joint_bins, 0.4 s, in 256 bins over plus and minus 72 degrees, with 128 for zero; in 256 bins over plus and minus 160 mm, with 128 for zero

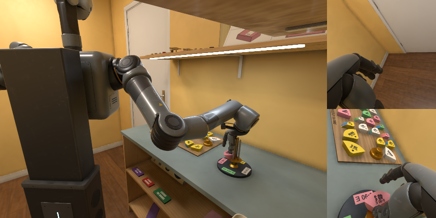R joints -46 30 55 103 82 -71 -47, 149 -653 103, -2 3 -100, 100 -3 -2, 75, tips 17 37 123, 29 103 124, 6 153 101, -18 102 121. L joints -30 75 55 131 84 -82 23, 416 444 408, 0 -1 -100, -100 -1 0, 96, tips 17 13 122, 29 -106 123, 6 -107 125, -18 -107 121. Torso joints 750. Base. Camera -580 -383 495, 97 6 -25, 6 -100 -1

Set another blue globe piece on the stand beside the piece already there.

127 129 130 130 129 126 130 199 128 128 128 128 127 128 128 128 128 128 128 128 128 128 128 128 128 128 128 255 128 128 128 128 128 128 128 128 128 128 128 128 128 128 128 128
